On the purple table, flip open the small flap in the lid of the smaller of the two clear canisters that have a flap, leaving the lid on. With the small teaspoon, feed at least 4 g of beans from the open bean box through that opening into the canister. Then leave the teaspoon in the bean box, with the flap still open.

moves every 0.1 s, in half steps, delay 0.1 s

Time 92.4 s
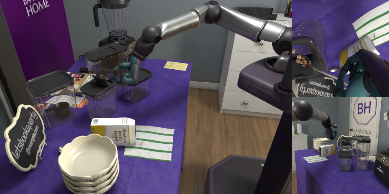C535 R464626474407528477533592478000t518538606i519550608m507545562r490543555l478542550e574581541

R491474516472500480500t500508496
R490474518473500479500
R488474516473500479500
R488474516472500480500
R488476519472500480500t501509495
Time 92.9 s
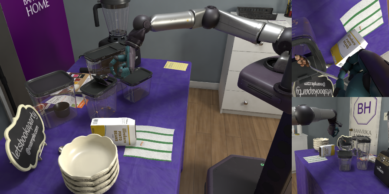C535 R461621477412537470546579460000t518537606i520550607m507545563r490543555l477542550e572586540

R487478523472500480500t501508496
R486478525474500482500
R484480523474500482500
R483480525474500482500
R484482523475500480500
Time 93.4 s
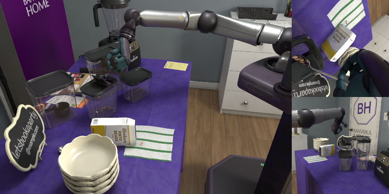C535 R458617482418542462557562445000t518537606i520550607m507545563r490543555l477542550e569590536

R488486519478500483500
R492488512484500488500t501510495
R497492506t501512494i502489492
Rt501508496i502491494
Rl501500500
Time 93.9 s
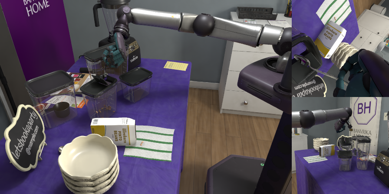C535 R455615485423545455563546438000t518538606i520550607m507545563r490543555l477542550e564590529

hold
hold
hold
hold
R510488498504500504500
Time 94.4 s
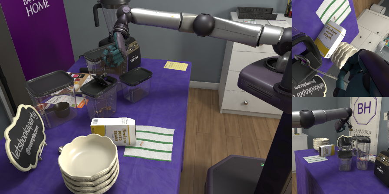C535 R455615485423545456563546437000t518537606i519550607m507545563r490543555l478542550e564590528

R517478496509500508500
R532460488518500516500
R547452481524498524500
R572470462526486528500
R594498447523472531500t501510495i502491493
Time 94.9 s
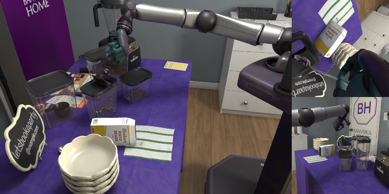C535 R459609484419543459559556442000t518537606i519550607m507545563r490543555l478542550e569587535

R606524434519462530500t501512494i502489492
R608536428514456529500t501514492i503487490e542538552
R609542426513454528500t502515491i503486489e538540542
R608544425514454526500t502517489i504484487e529544531
R608544425514454526500t502519488i504483486e525538526
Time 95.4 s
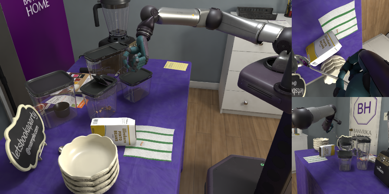C535 R479613470423531444556576465000t518538606i520550607m507545563r490543555l478542550e579590549

R607542424514454526500
R607542427513454528500
R607542427513454528500
R607544427514454526500
R601548427514456526500
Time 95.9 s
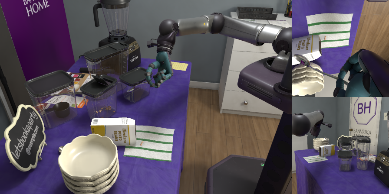C535 R502622454440524424546588491000t518538606i519550607m507545563r490543555l478542550e585597554

R589560435514460529500
R571574445512466532500
R546590461507476531500t502517489i504484487
R524598476506486529500t502518488e510556501
R505600488503492527500t502516490i503485489
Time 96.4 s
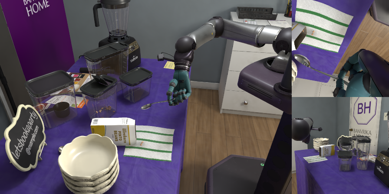C535 R520636440457521412525596510000t518538606i519550607m507545563r490543555l478542550e586603554

R496598496501496525500t502518488i504484487
R491596498500498524500t503519488i504483486
R490592499500500524500
R492576500501502520500
R494556500501502514500
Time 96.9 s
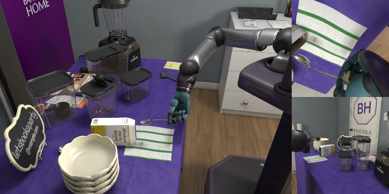C535 R519657438458513410506599512000t518538606i519550607m507545563r490543555l478542550e589615554

R497532500500502508500
Rt502515490i503486489m500500499
Rt501511494i502490493
Rt501508495i502492494
hold
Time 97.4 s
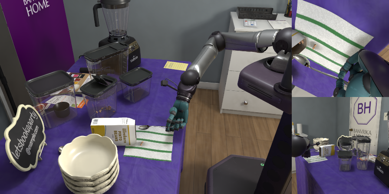C535 R518665438456510411500599512000t518538606i520550607m507545562r490543555l478542550e590620553

hold
R497498500500496500500e499502499
R492500500500492500500
R479502503501490499500
R468502503501488499500
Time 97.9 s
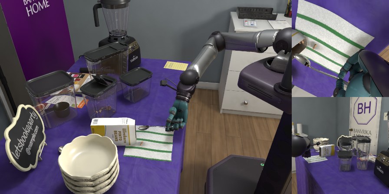C535 R517664438458511410500599512000t518537606i519550607m507545562r490543555l478542550e590620553

R458500502
R452500500
R449498500
R449500500
R450498498
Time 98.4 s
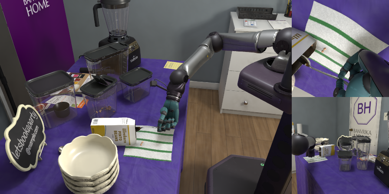C535 R508665439463512408500599512000t518537606i519550607m507545562r490543555l478542550e585620550

R453498498
R455498500500500503500t501510495i502491494m500500501
R455498500t501509495i502492495
R456500501
R457500499
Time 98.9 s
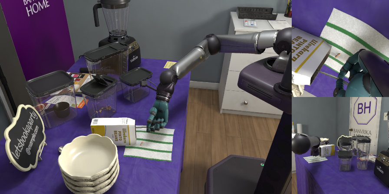C535 R498665439463511408499599512000t518538606i519550607m507545562r490543555l478542550e581621545

R466506499500502503500
R474512498
R484516499t501510495i502491494
R492516500500500503500t501509495i502492495
R496514499
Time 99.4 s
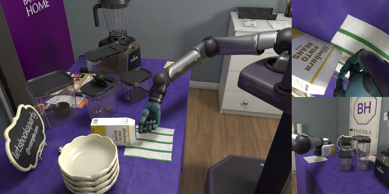C535 R490667439462511408498599512000t518538606i519550607m507545563r490543555l478542550e578622541

R499510499500500503500
hold
R503502500
hold
hold
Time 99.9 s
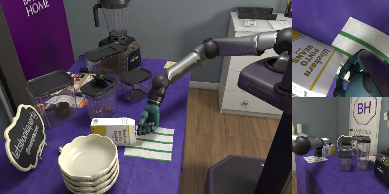C535 R489669439462510408497599512000t518538606i519550607m507545563r490543555l478542550e578624540

hold
hold
hold
hold
hold
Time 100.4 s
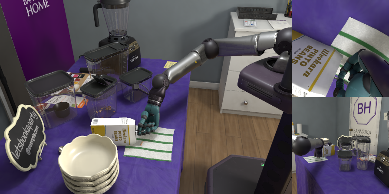C535 R489670439462510408497599512000t518538606i519550607m507545563r490543555l478542550e578624540

hold
hold
hold
hold
hold
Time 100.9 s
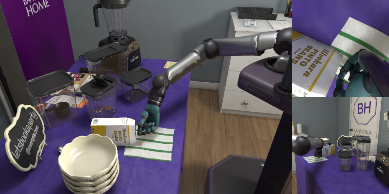C535 R489670439462510408497599512000t518538606i519550607m507545563r490543555l478542550e578624540

hold
hold
hold
hold
hold
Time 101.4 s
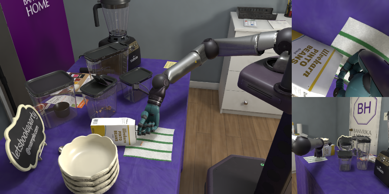C535 R489670439462510408497599512000t518538606i519550607m507545563r490543555l478542550e578624540

hold
hold
hold
hold
hold
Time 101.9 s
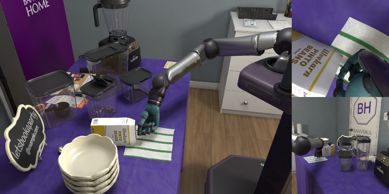C535 R489670439462510408497599512000t518538606i519550607m507545563r490543555l478542550e578624540

hold
hold
R503496500t501504498i501496498
R503494500t500499500i500500501
Rt500497500i500502500
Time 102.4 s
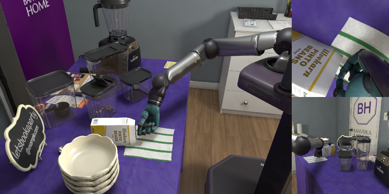C535 R489669439462510408497599512000t518537606i519550608m507545563r490543555l478542550e578624540

R501494499t500496500i499504500
Rt499489499i498515499m500499503r500498502l500499502
Ri498516500m500498507r500499503l500499503
Rt500495500i499511500m500500506r500498507l501498506
Rt500500501m500500506r500500505l501499504
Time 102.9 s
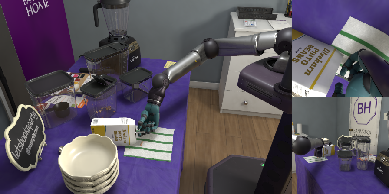C535 R489669439462510408497599512012t517527606i518563608m507544566r490542557l478541552e578624540

Rm500500505r500499503
Ri500499500r500500502l500500502
R503498500r500500502
Rr500500502l500500502
Rr500500502
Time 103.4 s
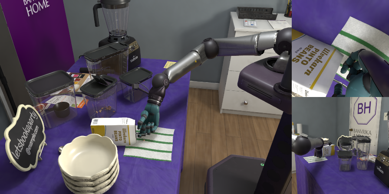C535 R489669439462510408497599512013t517527607i517567608m507544573r490541563l478540557e578624540

R503498503l501500501
R505498507r500499501
R504498514m499500501r500499501
R505498521l500499501
R504498528
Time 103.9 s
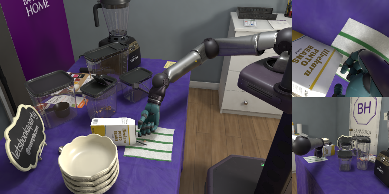C535 R490669440462510408497599512013t517527607i517566608m506544574r490540566l479540559e578624541

R504496531
R507486534
R515472535
R522446533
R530422524e523470534
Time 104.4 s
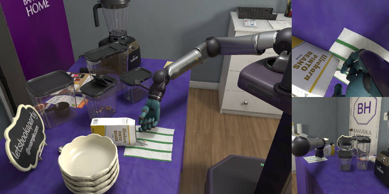C535 R491667446462510408497599512013t517527607i518566608m506544574r490540566l479539560e582623545

R532408518e520460534
R536406514e517454532
R530420511
R523440507
R513466504
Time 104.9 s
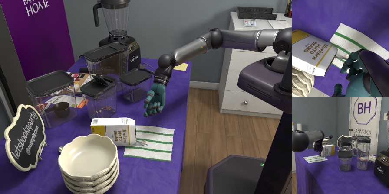C535 R497650451462510408497599513013t517527607i518566608m506544574r490540566l479539560e586615552

R507484501
hold
hold
R503498500
hold
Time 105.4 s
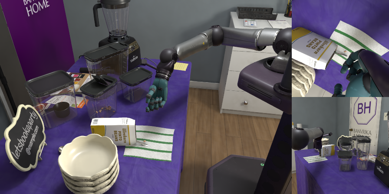C535 R498646451462510408497599512013t517527607i518566608m506544574r490540566l479539560e587612553

hold
hold
hold
hold
hold
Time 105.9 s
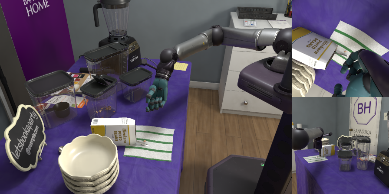C535 R498646451462510408497599512013t517527607i518566608m506544574r490540566l479539560e587612553

hold
hold
hold
R501496499497506494500
R501492496491514486500
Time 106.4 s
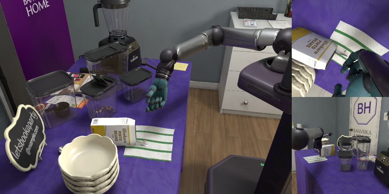C535 R498646451462510408497599512013t517527607i518566608m506544574r490540566l479539560e587612553

R502486491483530474500
R501482487477542463500
R499480486472550456500
R498480485471552452500
R498480485469554451500
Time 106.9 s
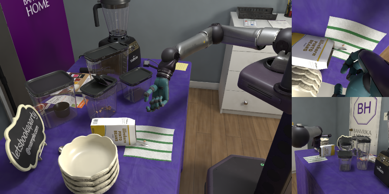C535 R497643450445509417517598499013t517527607i518566608m506544574r490540566l479539560e586609553

R495482485469554451500
R493482483469556451500e481466488
R493484483470554449500e476470481
R491482483470556449500
R489484482469554451500
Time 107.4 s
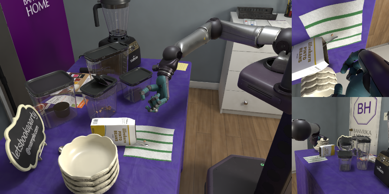C535 R494640448420518442544583465013t517527607i518566608m506544574r490540566l479539560e582602551

R488486484469556451500
R486486482469554451500
R485486484469556451500
R482488484471554452500
R479492484471556452500
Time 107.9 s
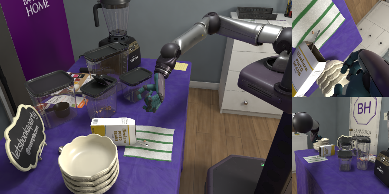C535 R491638445413539470548553430013t517527607i518566608m506544574r490540566l479539560e577594546

R477492484469554451500
R477494484469556451500
R475494486469554451500
R475498486471554452500
R474498487472552453500
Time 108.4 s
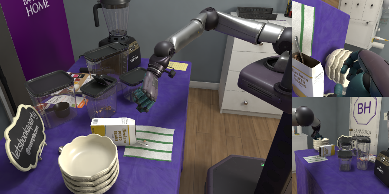C535 R486638443425566492527520406013t517527607i518566608m506544574r490540566l479539560e571587539

R478498488477542463500
R485498492483530474500
R493498496491518486500
R499498499495508493500
hold
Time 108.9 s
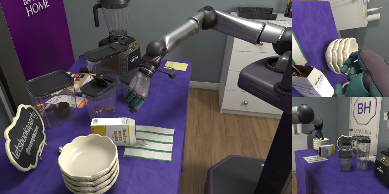C535 R482639441443582500501501400013t517527607i518566608m506544574r490540566l479539560e568584533

hold
hold
hold
Rt500500501i500501502
Rt501494509i499509511m500501511r500499505l501500501
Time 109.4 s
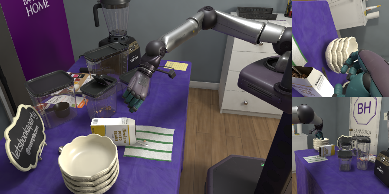C535 R482639441444583500500500400013t517527607i518566608m506544574r490540566l479539560e567584533

Rt500481517i499523517m499509532r499502527l501498514
Rt499469515i502530513m498537546r497528550l499510538
Rt500471507i504524504m498559536r497560547l494542546
Rt499480500i504512500m499551517r499557526l492562527
Rt498491498i502506499m500526502r500533506l495550504
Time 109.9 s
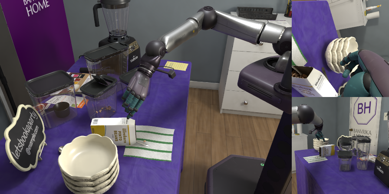C535 R482639441444583500500500400076t517497625i519598625m504578623r488567618l477550600e567584533

Rt498496499i501504499m500509499r500514498l499526493
Rr500509498l500510495
hold
hold
Rl500501500
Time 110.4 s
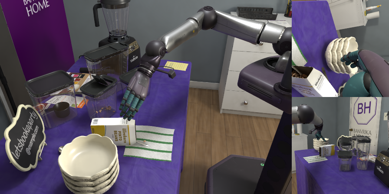C535 R482639441444583500500500400096t515488623i521606624m504606625r487606622l472603603e568584533

Rl500501500
hold
hold
hold
hold
